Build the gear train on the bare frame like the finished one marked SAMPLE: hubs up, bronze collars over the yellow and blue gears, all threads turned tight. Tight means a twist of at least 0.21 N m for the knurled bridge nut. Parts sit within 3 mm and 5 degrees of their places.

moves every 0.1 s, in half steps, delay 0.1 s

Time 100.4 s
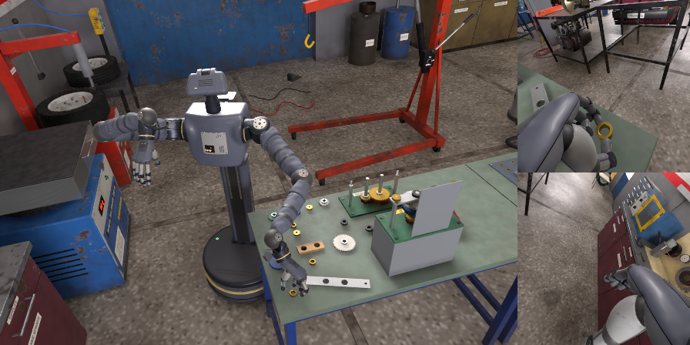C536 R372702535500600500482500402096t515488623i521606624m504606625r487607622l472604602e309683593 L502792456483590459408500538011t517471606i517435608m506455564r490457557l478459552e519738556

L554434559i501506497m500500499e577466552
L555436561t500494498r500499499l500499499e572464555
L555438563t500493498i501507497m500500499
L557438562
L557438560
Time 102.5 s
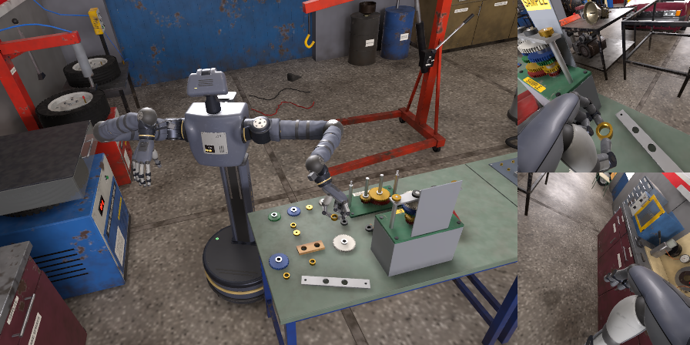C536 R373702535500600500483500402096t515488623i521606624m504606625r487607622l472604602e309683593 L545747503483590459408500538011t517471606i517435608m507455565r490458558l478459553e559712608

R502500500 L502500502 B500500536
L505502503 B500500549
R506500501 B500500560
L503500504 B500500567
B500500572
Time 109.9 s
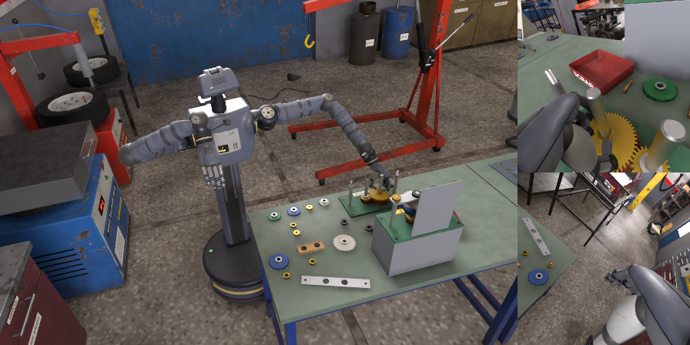C536 R438702524500600500534500406096t515488623i521606624m504606625r487607622l472604602e353683543 L614788588482589458408500540016t518475606i517432608m507456566r490458558l478459553e562713681

L500404498m499500506r500502506l500500503
L495400495m500500504l500500503
L473416475m500500503
L450442451r500500502
L432470436l500500501
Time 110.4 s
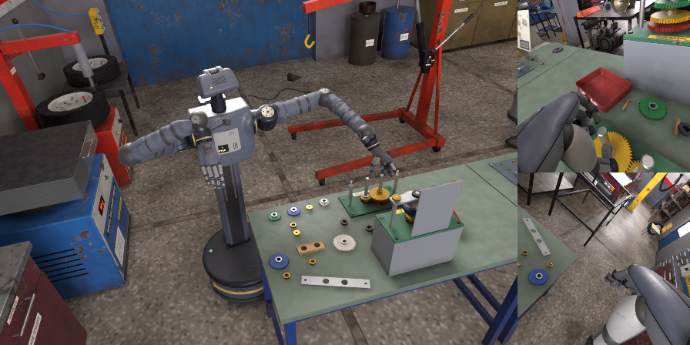C536 R437702524500600500534500406096t515488623i521606624m504606625r487607622l472604602e353683543 L612765586482589458408500540021t517478606i517428608m506456573r490460564l478460557e560709686

L422492432r500500501
L416508435500498500500
L413516440l501501501
L412522444
L410526448
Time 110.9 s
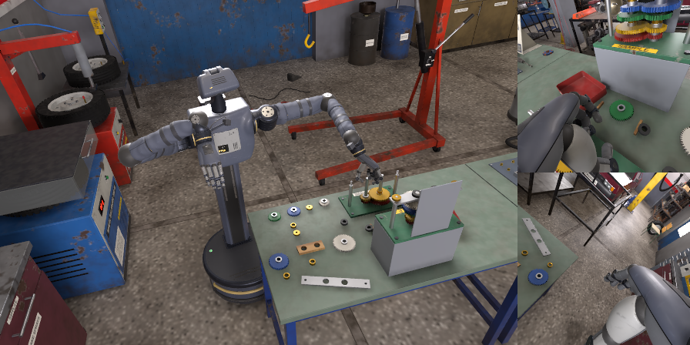C536 R437702524500600500534500406096t515488623i521606624m504606625r487607622l472604602e353683543 L591763569483589458408500539021t517478606i517428608m506456574r490460566l478460558e563713679

L407528453
L406530459e510522449
L406534465
L404534468500500500500
L401538474502498502500
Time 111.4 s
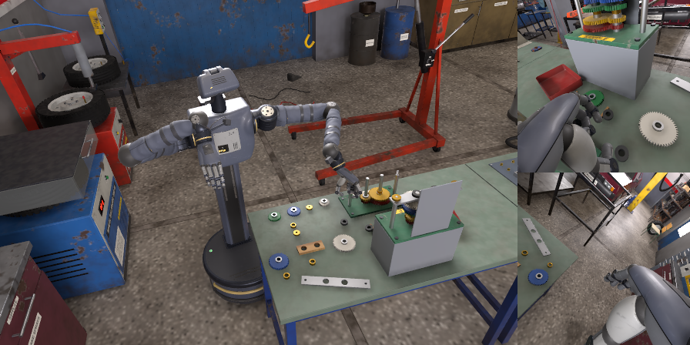C536 R437702524500600500534500406096t515488623i521606624m504606625r487607622l472604602e353683543 L566771557483589458408501539021t517478606i517428608m506456574r490460566l479461559e566720666

L402538480
L403540484
L402542489
L401544495e488542439
L404544498e481544436
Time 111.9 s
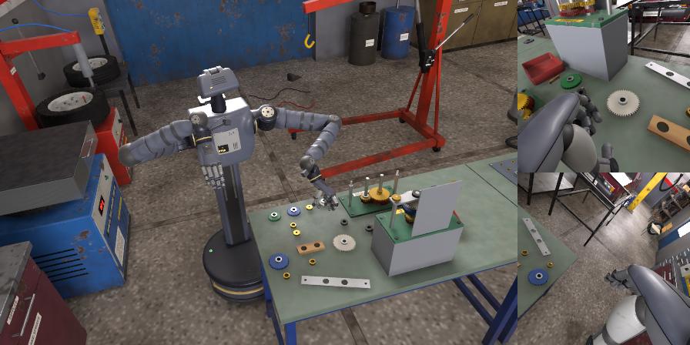C536 R437702524500600500534500406096t515488623i521606624m504606625r487607622l472604602e353683543 L540781551483589459408500538021t517478606i517428608m506456574r490460566l479461559e565731650

L405546502502500500500e478550437
L406548508e472554440
L414548509e470552449
L429546510e470546459
L453538507
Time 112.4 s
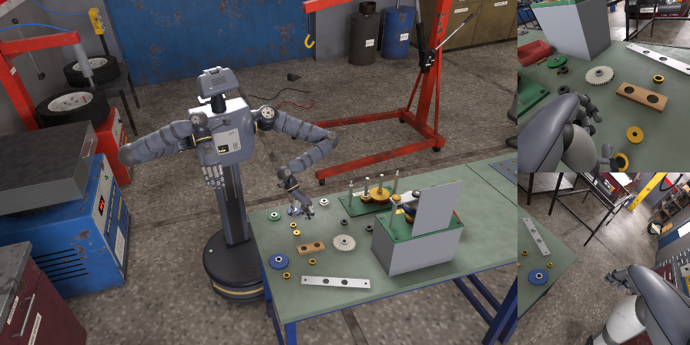C536 R437702524500600500534500406096t515488623i521606624m504606625r487607622l472604602e353683543 L514794552483590459408500538021t517478606i517428608m506456574r490460566l479461559e559744635

L476526505
L490514502500500500500
hold
hold
hold
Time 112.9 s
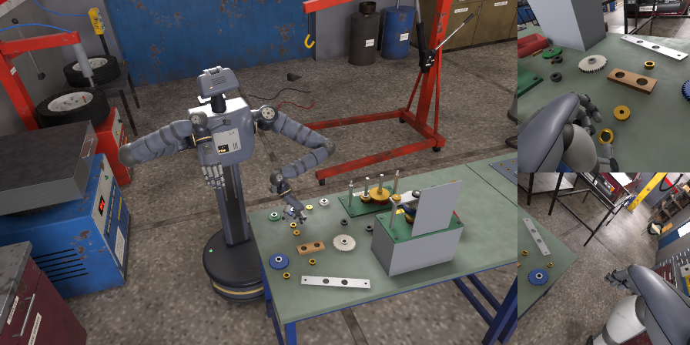C536 R437702524500600500534500406096t515488623i521606624m504606625r487607622l472604602e353683543 L507800553483590459407500538021t517478606i517428608m506456574r490460566l479461559e555749631

L502506500
L502514500
L500520502
L500524502
L500520500
L500514500
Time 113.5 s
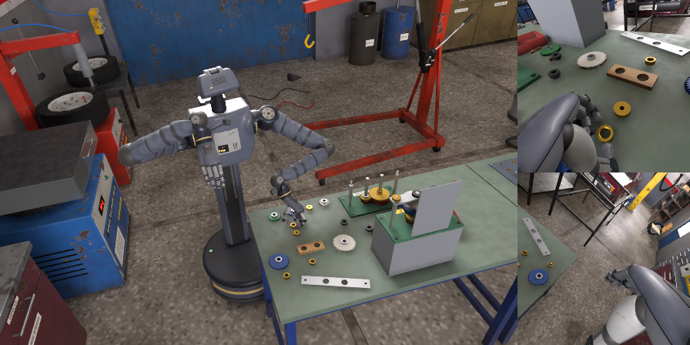C536 R437702524500600500534500406096t515488623i521606624m504606625r487607622l472604602e353683543 L508804553483590459407500538021t517478606i517428608m506456574r490460566l479461559e555751632

hold
hold
Lt500496500i500504500
Lt501488500i502512500
L500502500
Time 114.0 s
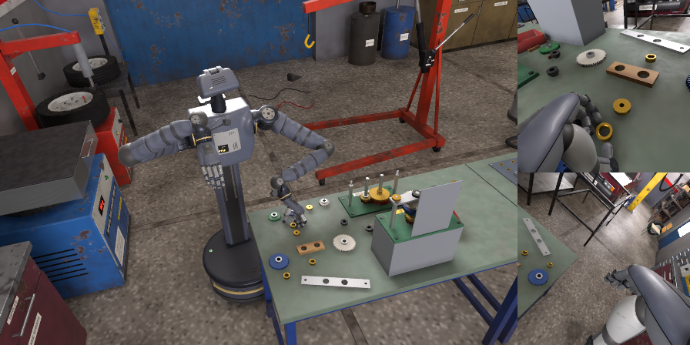C536 R437702524500600500534500406096t515488623i521606624m504606625r487607622l472604602e353683543 L508806553483590459408500538018t517477606i517430608m506456574r490460566l479461559e555752632

Lt500498500i500500499
Lt500500499i500501498m500500498r500500498l500500499
Lt499497497i500504496m500500497r500500497l500500497
Lt499499498i500504498m500500497
Lt499498500i500503500m500500497r500500497
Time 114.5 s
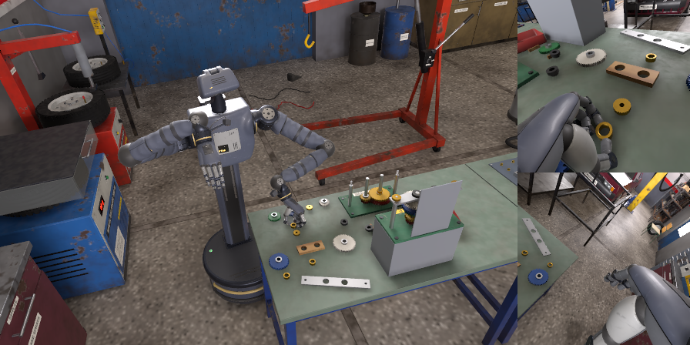C536 R437702524500600500534500406096t515488623i521606624m504606625r487607622l472604602e353683543 L508806553483590459408500538011t518472606i518435607m506456572r490460564l479461557e555752632

Lm500500497r500500497l501499498
Lm500500497l501499498
Lt500498499i500503499m500500497r500500497l500499498
Lt500497499i501504499m500500497l500500498
Lt500496498i501505498m500500497r500499497l500500498
Lt500497499i501504499m500500497l500499498
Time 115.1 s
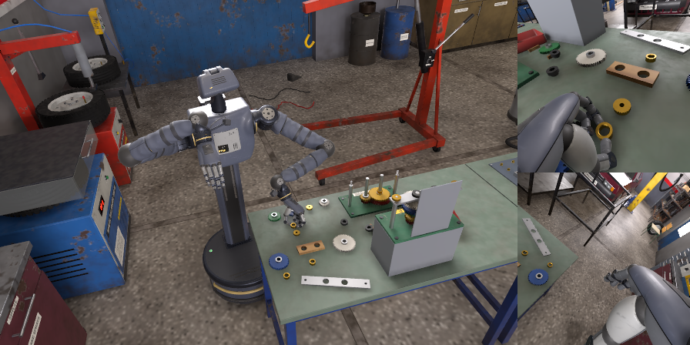C536 R437702524500600500534500406096t515488623i521606624m504606625r487607622l472604602e353683543 L508806553483590459408500538011t517471606i518435608m506456567r490460559l479460554e555752632

Lt500498499i500503499
Lm500499499r499499499
Lm500499501r499499500
L500500500l500500501
L502494500t500497499i501504498m501500500
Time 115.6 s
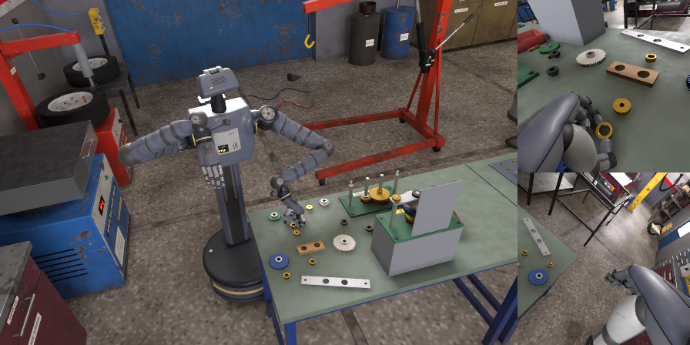C536 R437702524500600500534500406096t515488623i521606624m504606625r487607622l472604602e353683543 L508806553483590459408500538011t517471606i517435608m506455565r490458557l478459552e555752632

L506484499t500499499i500503499
L520466496m500501500
L535452493e518464511
L557440489m499500501r500500501e529448523
L575436487e531442535
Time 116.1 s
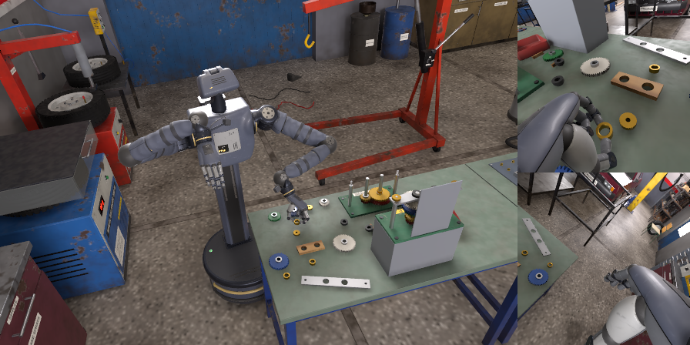C536 R437702524500600500534500406096t515488623i521606624m504606625r487607622l472604602e353683543 L513798552483590459407500538010t518471606i517435608m507456565r490458558l478459553e557747633

L586438489e529442545
L591440495
L594442500
L595446504
L594448510
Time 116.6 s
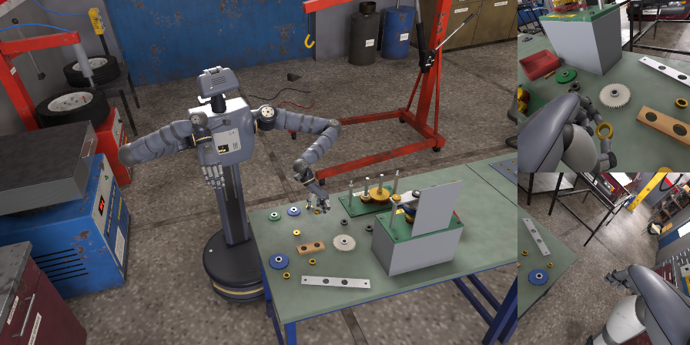C536 R437702524500600500534500406096t515488623i521606624m504606625r487607622l472604602e353683543 L537782551483590460408500538011t518471606i517435608m506456566r490458559l478459553e565732646

L595450516
L594450522500500498500
L594452531
L591456539
L590458544
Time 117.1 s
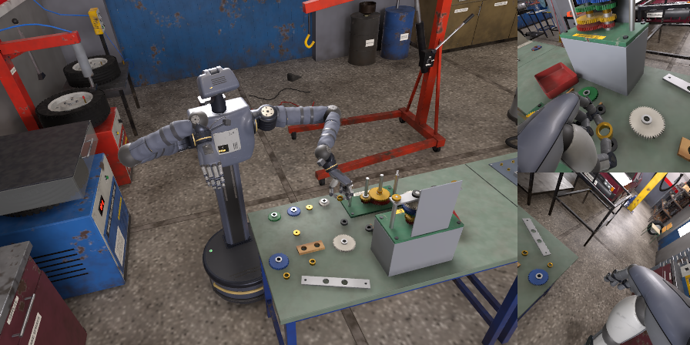C536 R437702524500600500534500406096t515488623i521606624m504606625r487607622l472604602e353683543 L563768557484590459408500538011t518471606i517435608m506456566r490458559l478459553e566721663

L588462552
L585466559
L582474566
L577480569
L568492568
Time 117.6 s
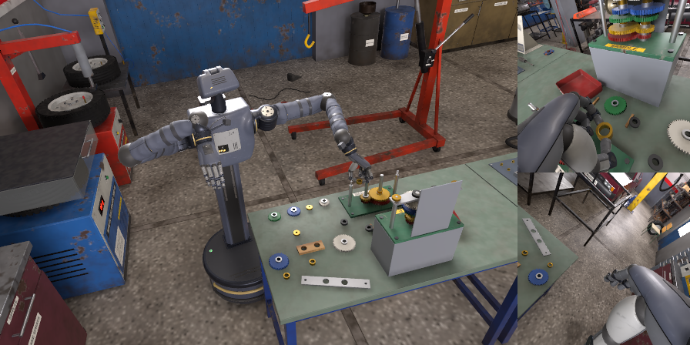C536 R437702524500600500534500406096t515488623i521606624m504606625r487607622l472604602e353683543 L586760572484590459408500538011t518471606i517435608m506456566r490458559l478459553e562712680

L559504562e482484542
L537516542
L516520519
L505516507t500499500l501501500
hold
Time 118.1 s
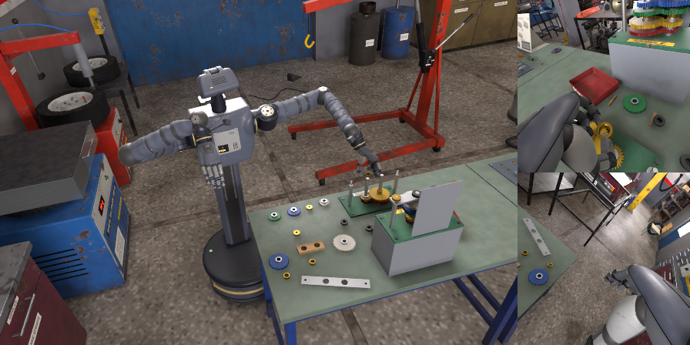C536 R437702524500600500534500406096t515488623i521606624m504606625r487607622l472604602e353683543 L597762584484590459408500538011t518471606i517435608m506456566r490458559l478459553e558708690

hold
L498500500
hold
L500504500498500500500
L500506500496500503500
L500508500496500503500
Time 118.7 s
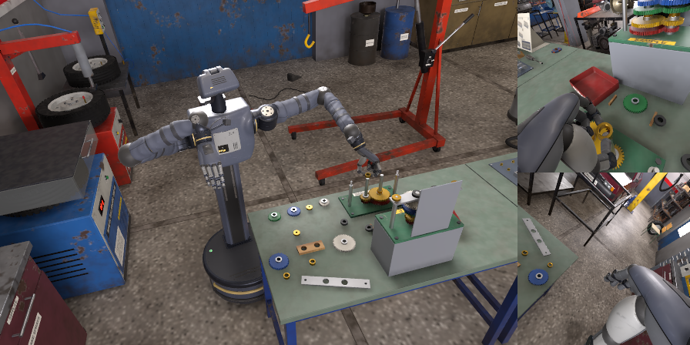C536 R437702524500600500534500406096t515488623i521606624m504606625r487607622l472604602e353683543 L597763584484590459408501538011t518471606i517435608m506456566r490458559l479460553e558708690

L498510500
L498510502498500500500
L500510500
L500510500
L500510500
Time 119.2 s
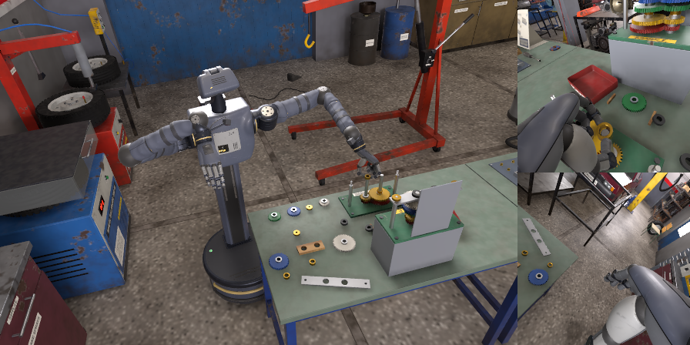C536 R437702524500600500534500406096t515488623i521606624m504606625r487607622l472604602e353683543 L597765584482589457408500538011t518471606i517435608m506456566r490458559l479460553e558708690

L500508500
L500506500
hold
hold
L498500500
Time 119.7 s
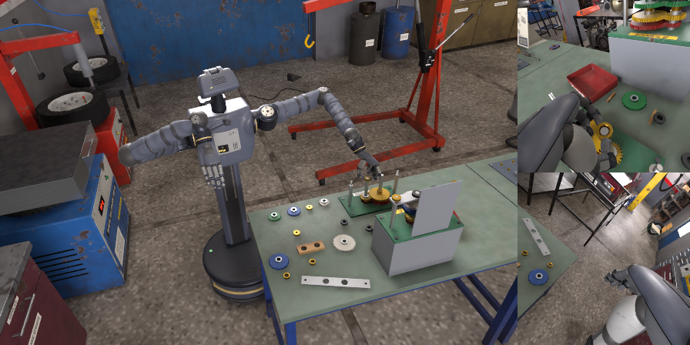C536 R437702524500600500534500406096t515488623i521606624m504606625r487607622l472604602e353683543 L597767584482589457408500538011t518471606i517435608m506456566r490458559l479460553e559708689

hold
L500502500
L500512500
L500524500
L500544500
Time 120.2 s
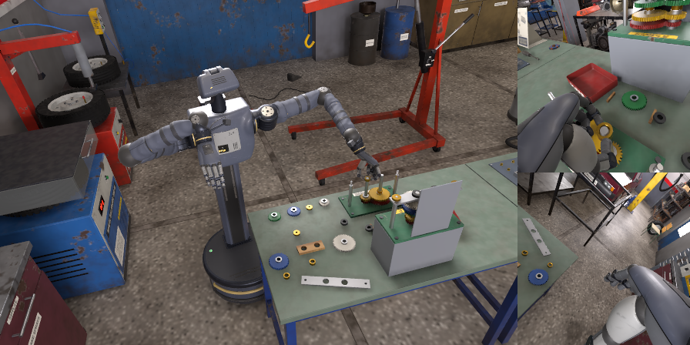C536 R437702524500600500534500406096t515488623i521606624m504606625r487607622l472604602e353683543 L596769584482589457408500538011t518471606i517435608m506456566r490458559l479460553e559708689

L500560500
L500568500
L500568500
L498556502
L498542502
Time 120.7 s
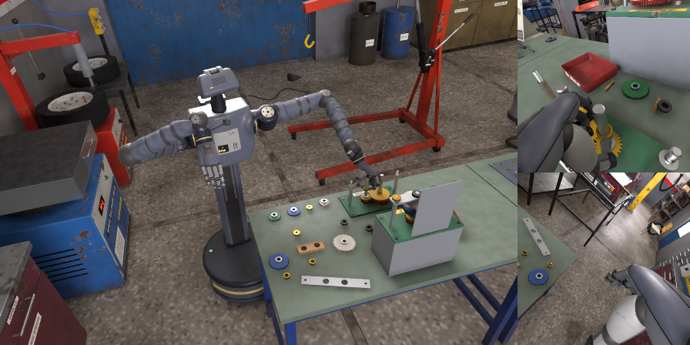C536 R437702524500600500534500406096t515488623i521606624m504606625r487607622l472604602e353683543 L597784584482588457408500538011t518471606i517435608m506456566r490458559l479460553e561711685

L500528500
L498518500
L500508500
hold
Lt500498499
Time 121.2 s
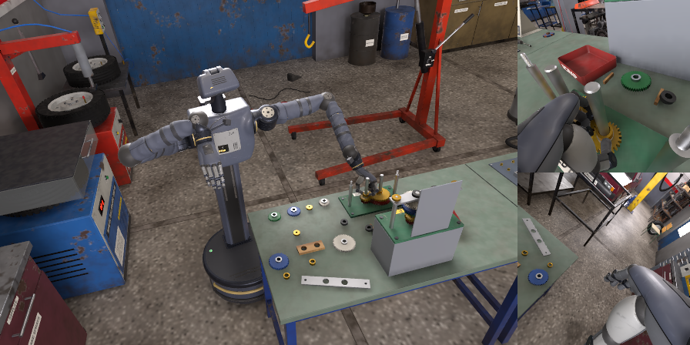C536 R437702524500600500534500406096t515488623i521606624m504606625r487607622l472604602e353683543 L596791584482588457408500538011t518471606i517435608m506456566r490458559l479460553e562712683

hold
Lt500499499i501502499
Lt500499500i500501500
L500498500t500501500i500499500
Lt499503500i499498500
L500496500t499504501i499497500
L500486500t499505501i499496500
L500472500t500504500i500495500m500501504r500501503l500501502
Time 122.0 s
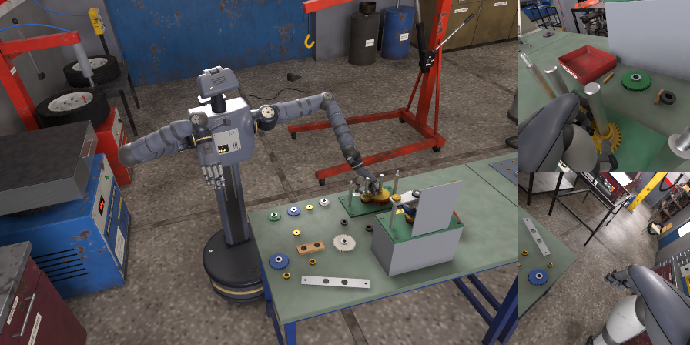C536 R437702524500600500534500406096t515488623i521606624m504606625r487607622l472604602e353683543 L596791584482589457408500538016t517475607i517432608m506456566r490458559l479460553e562712683

L500448500m500500506r500501505l500501504
L498426500i500498500m500500506
L500408500t500501500m500500505r500501504l500500503
L501402496r500500502
L511412473502500500500r500500502l500500502
